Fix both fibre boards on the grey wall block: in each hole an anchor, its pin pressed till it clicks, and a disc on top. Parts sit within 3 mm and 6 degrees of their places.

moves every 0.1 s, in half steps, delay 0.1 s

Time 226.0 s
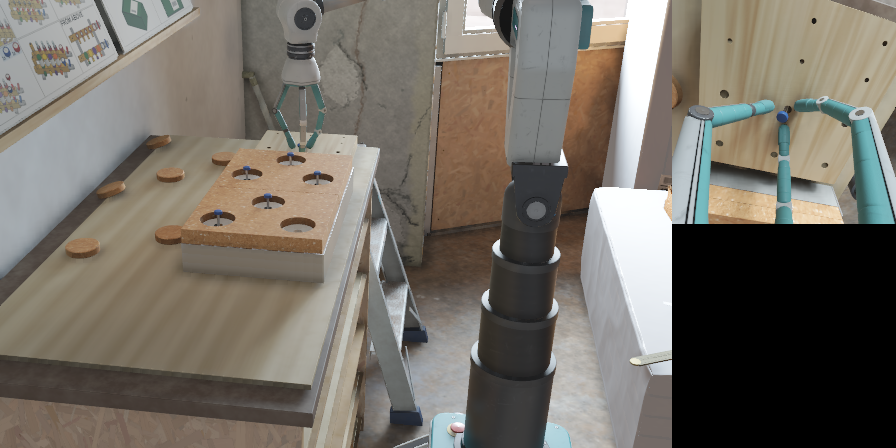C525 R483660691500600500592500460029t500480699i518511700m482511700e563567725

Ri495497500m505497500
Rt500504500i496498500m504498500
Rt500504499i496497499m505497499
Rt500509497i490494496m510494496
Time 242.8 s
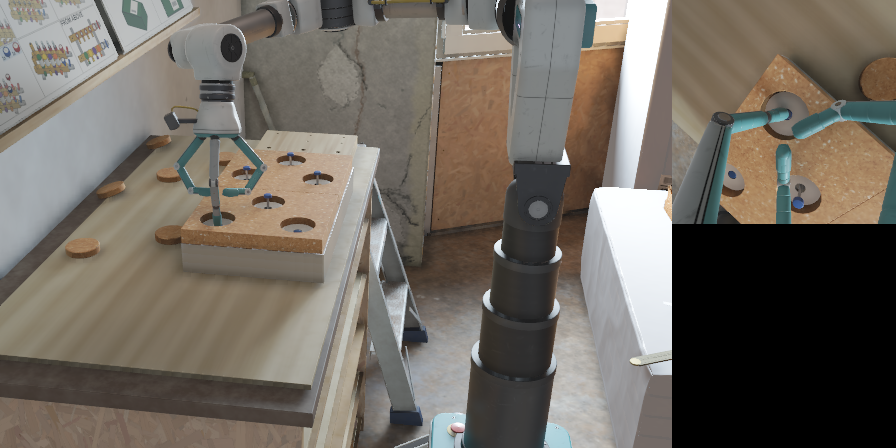C525 R451652571499596471499529596009t500500699i513508646m486507646e500576665

R517450518
R537428529
R569434556t500499499
R592460576
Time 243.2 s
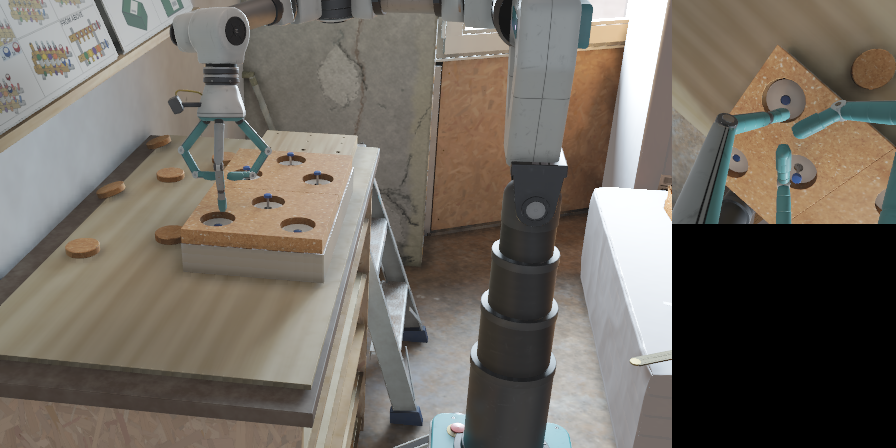C525 R453645574500596473500527596009t500502700i513508646m486507646e501572669

R594480582e554484600
R583490571
R552506542
R525524516
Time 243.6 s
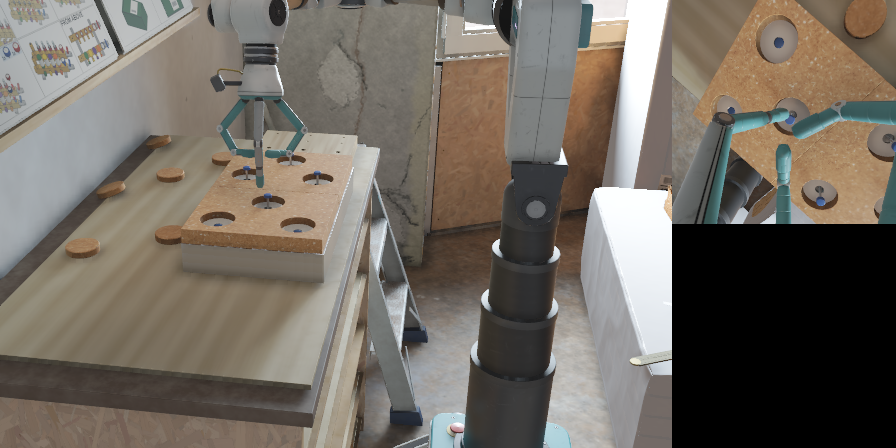C525 R470640589499596473500527596008t500500699i513508646m486507646e510569686

R506538499
R501544494500500498500
R503548495
R503552497
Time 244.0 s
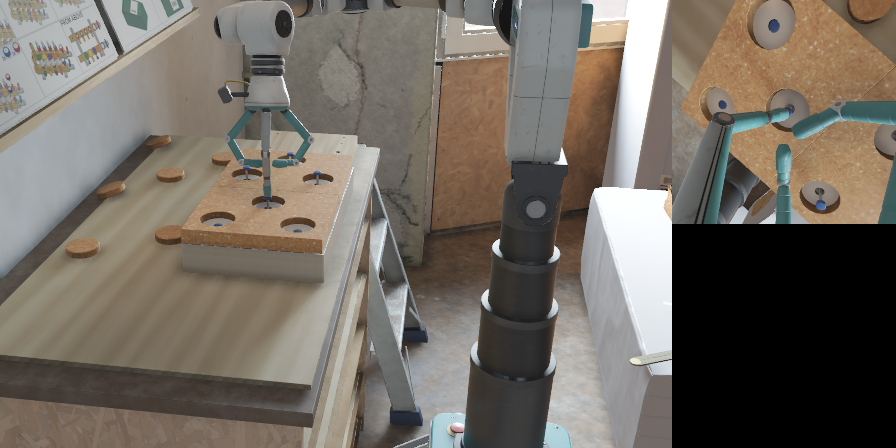C525 R471646590500596473500527596008t500500699i513508646m486507646e511571688

R502556498
R502562500
R502546498t500498502
R502536500t500498502
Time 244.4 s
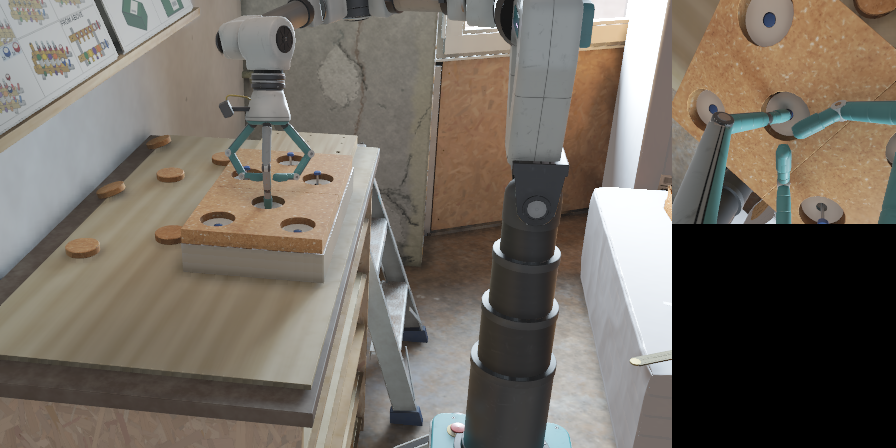C525 R472652589500596472500528596010t500502697i513508646m486507646e512575688

Rt500499502
R502536502t500498503
Rt500498503
hold
Rt500497504
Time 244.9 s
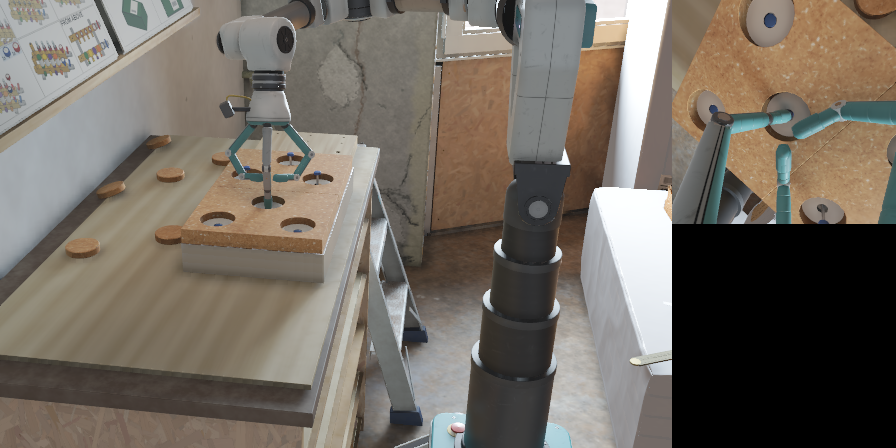C525 R472652589499596472500528596010t500503697i513508646m486507646e512576688

R502530502
R502508502t500497505
R503482505t500495505
R512454513t500495505
R525432526t500496503e522462531
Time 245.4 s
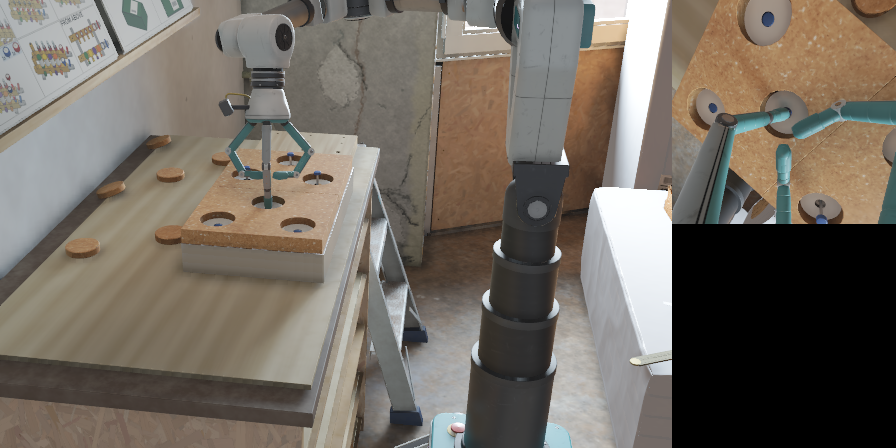C525 R472651590500596473500527596009t500501701i513508646m486507646e512575688

R547436555t500501498e546462561
R570460583
R582482602t500502497
R583486606t500501499
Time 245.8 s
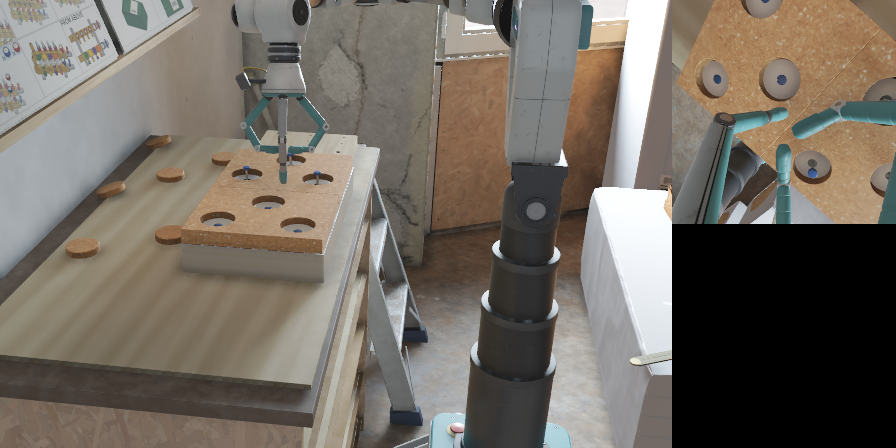C525 R478642598500596473500527596009t500499701i513508646m486507646e518569697

R573488594
R561492575
R538508543
R519524516
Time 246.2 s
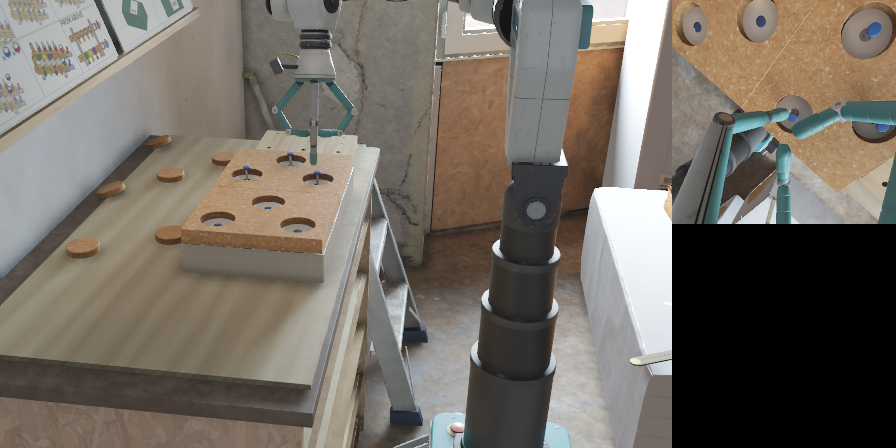C525 R493640617499596473500527596008t500500700i513508646m486507646e536569712

R504538501
R501544496
R499548496e502514500
R500554498
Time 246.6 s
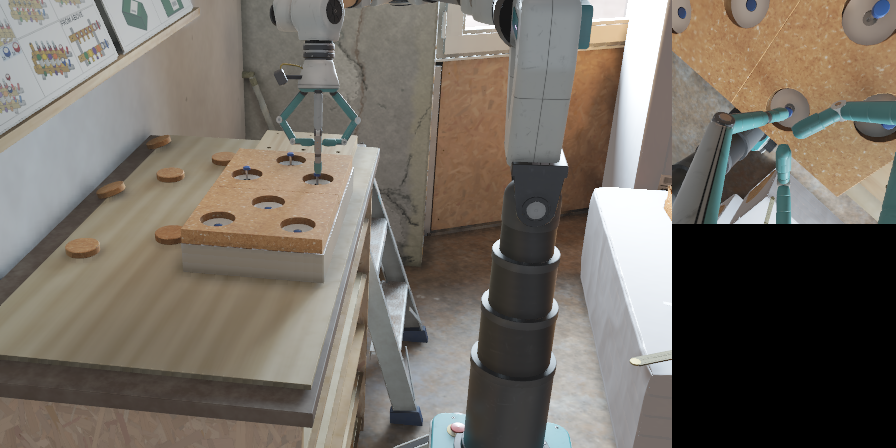C525 R494646618500596473500527596008t500500700i513508646m486507646e538571713

R500556498
R500564500
R498544500
hold
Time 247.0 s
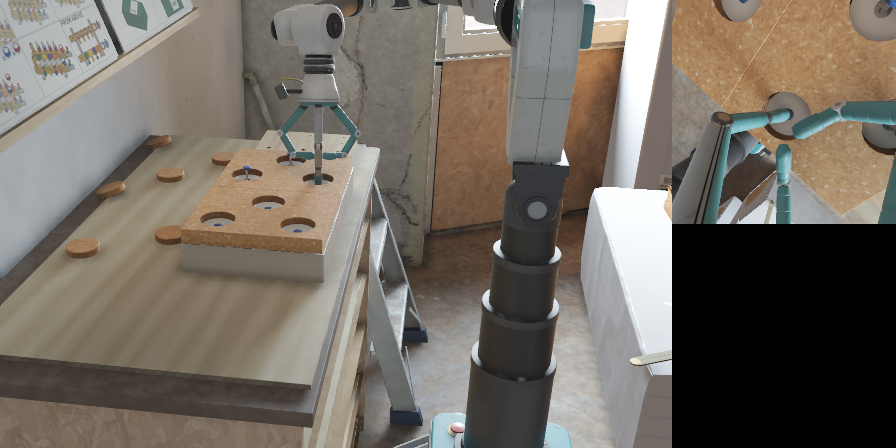C525 R494652617500596472500528596009t500501698i513508646m486507646e538574713

Rt500500502
hold
Rt500501502
hold
Rt500501503
R499530504
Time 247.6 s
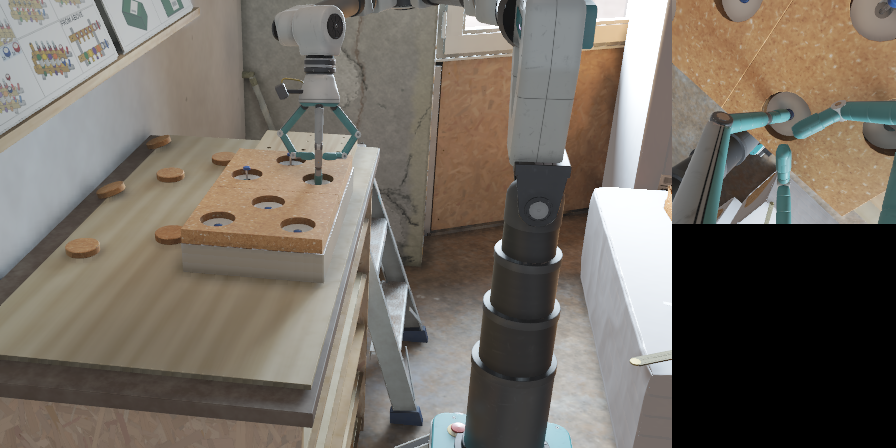C525 R494652617500596472499528596009t500502697i513508646m486507646e538574713

R499504504t500500503
R496476507t500498504
R487450522
R474428543
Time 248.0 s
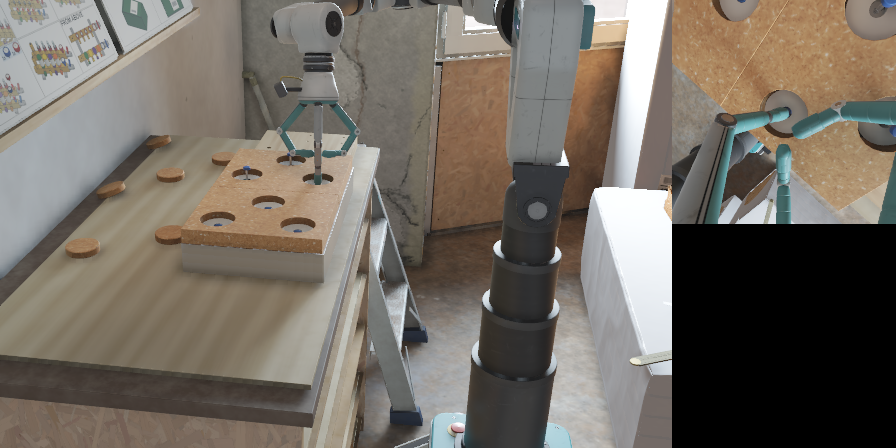C525 R493650618500596473500527596008t500500701i513508646m486507646e538574713

R458438577t500500498
R445460602
R439480609e544490524
R446488595
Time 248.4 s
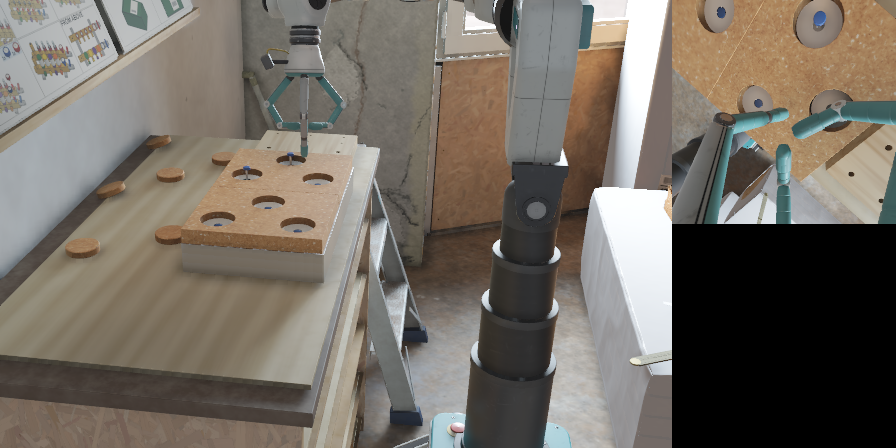C525 R485641633500596473500527596008t500500700i513508646m486507646e544570717

R467504558
R487522524
R499538504
R501544496
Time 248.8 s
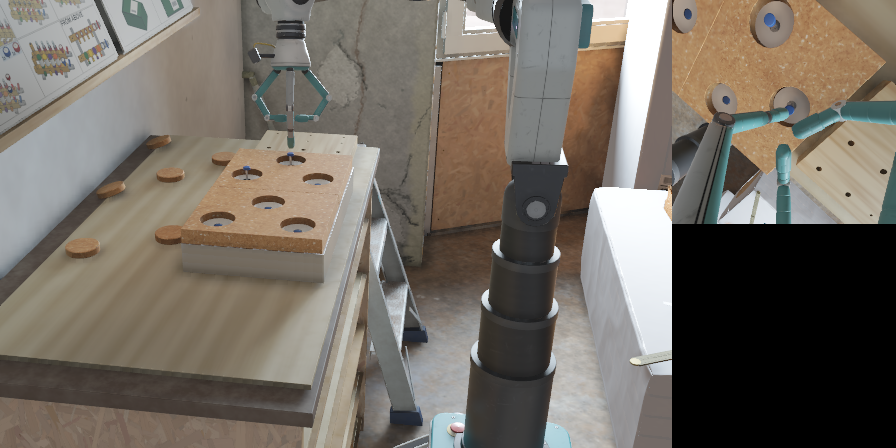C525 R480642643501596473500527596008t500500700i513508646m486507646e548570719

R501548494
R501552494
R500556498
R502562500
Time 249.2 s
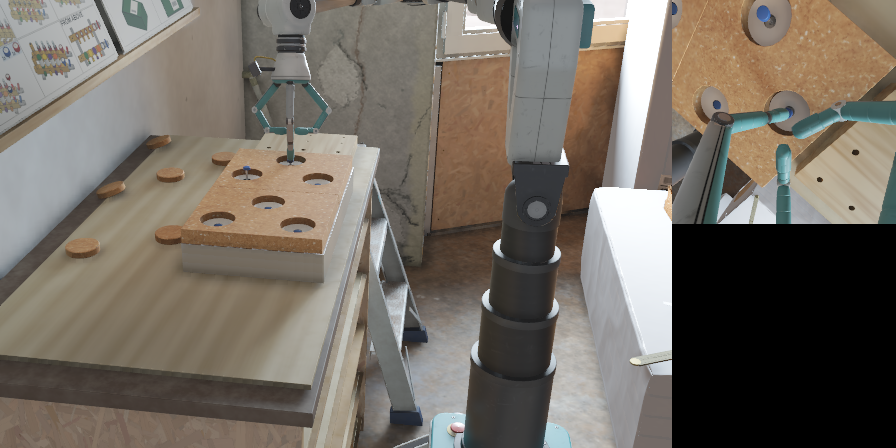C525 R479649642500596473500527596008t500500699i513508646m486507646e547572719

R502546500
Rt500499502
Rt500500502
hold
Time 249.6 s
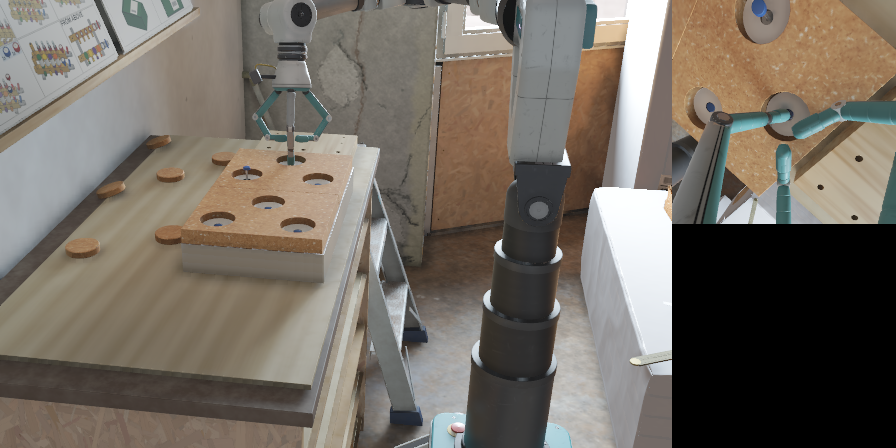C525 R479652642499596472499528596009t500502697i513508646m486507646e547574718

hold
R502504502
R498474500t500500503
R483448484t500499503e481474492
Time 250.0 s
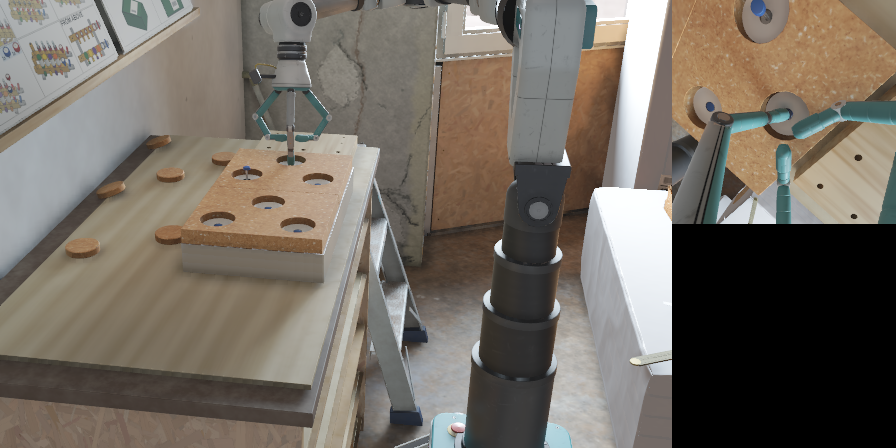C525 R480652643500596473500527596008t500500699i513508646m486507646e548574718

R466426460
R439436431t500499500
R417460412t500500499
R412478409
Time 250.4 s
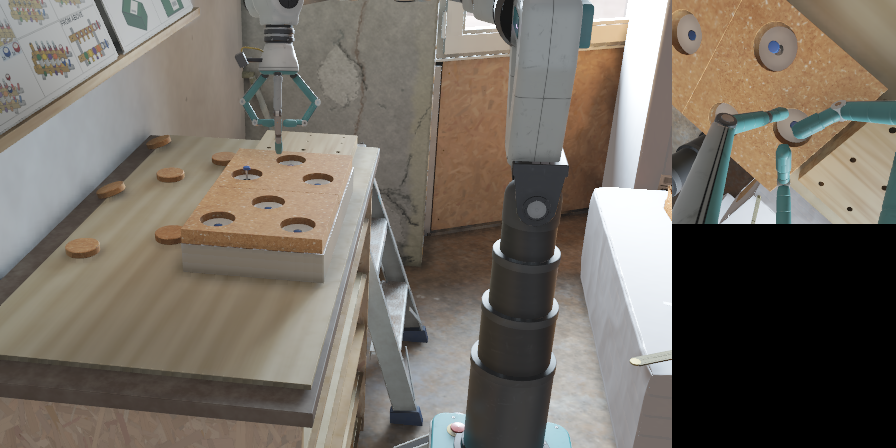C525 R472642636500596473500527596008t500500701i513508646m486507646e540570715

R423490422t500500499
R454504449
R480522477
R497536493
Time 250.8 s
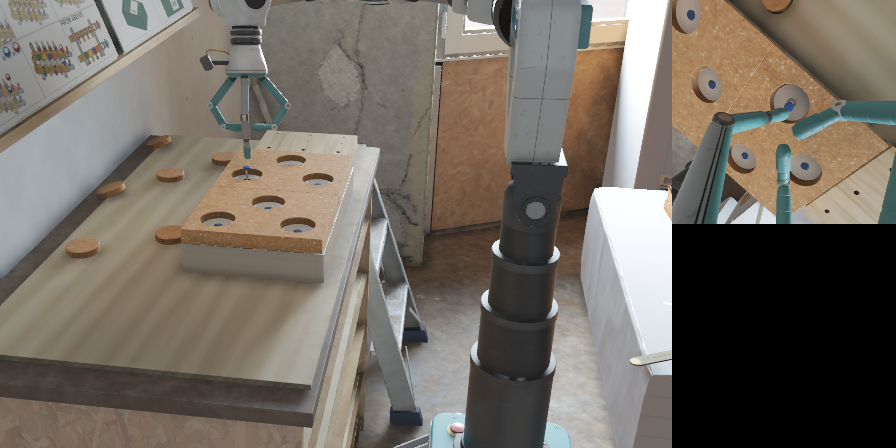C525 R459641623501596473500527596008t500500700i513508646m486507646e525569703

R502544498
R502548498
R503552497
R500556498
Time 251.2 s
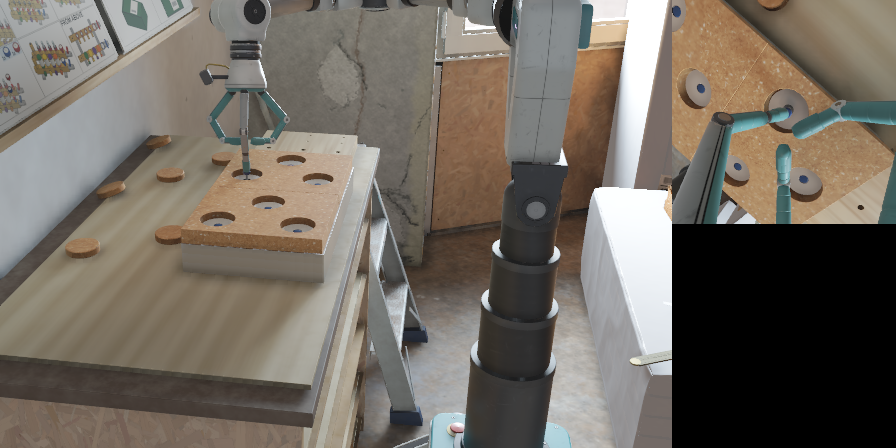C525 R459648623500596473500527596009t500499699i513508646m486507646e524573703

R502560500
R502546500
R502536502t500500502
Rt500501502
